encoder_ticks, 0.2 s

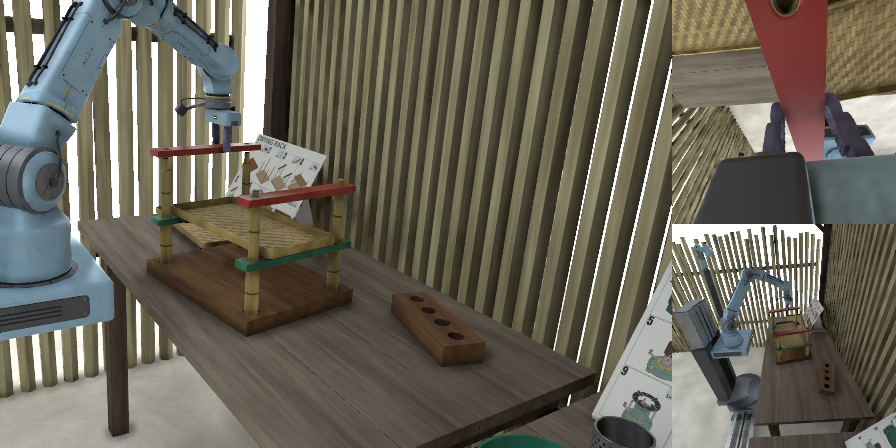R joints -39 32 -17 89 -10 71 -7, 539 253 1053, 0 -1 -100, 13 -99 1, 39. Torso joints 538. Base. Camera -94 -1151 1308, 56 78 -28, 82 -57 8
1605,2412,1860,3063,1934,2852,1966,39,538,0,0,2048

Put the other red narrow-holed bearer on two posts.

1605,2420,1862,3074,1944,2827,1973,1,538,0,0,2048
